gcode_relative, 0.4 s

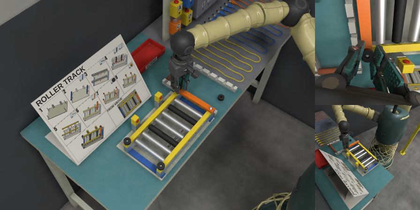R 745 -134 92, 0 0 -100, 53 85 0, 23. Base. Camera 424 652 1151, 27 -51 -82, -88 -47 0

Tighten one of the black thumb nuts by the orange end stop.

G91 G1 X-0.2 Y0.4 Z-0.3 A0.0 B0.1 C-46.1 S14.4
